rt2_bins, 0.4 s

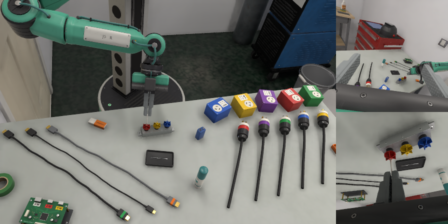R 467 -505 97, 35 -45 -82, 78 63 -1, 2. L 603 71 464, 25 -97 -7, -95 -26 17, 110. Camera 823 -943 745, -36 56 -75, 76 64 11

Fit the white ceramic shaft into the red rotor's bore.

0 128 128 126 128 128 128 254 128 128 128 128 128 128 0
